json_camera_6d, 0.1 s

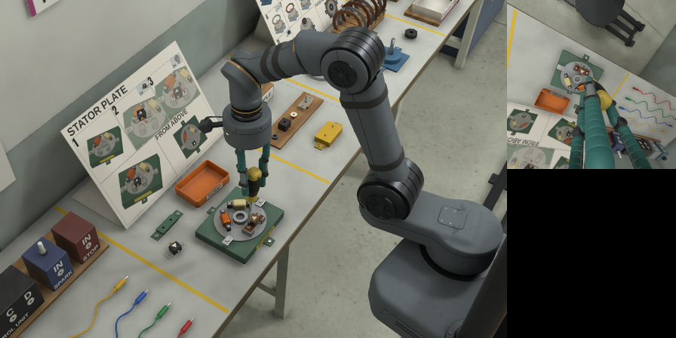R -7 30 1420, 3 73 69, 59 54 -60, 37. Base. Camera 1274, 1 -68 -73
{"arm": {"position": [-0.007, 0.030, 1.420], "rotation": [0.806, -0.425, 0.413, 0.592, 0.540, -0.598], "gripper": 0.037}, "base": [0.000, 0.000, 0.000]}

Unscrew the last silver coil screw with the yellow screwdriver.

{"arm": {"position": [-0.006, 0.032, 1.421], "rotation": [0.938, -0.244, 0.247, 0.348, 0.636, -0.689], "gripper": 0.022}, "base": [0.000, 0.000, 0.000]}
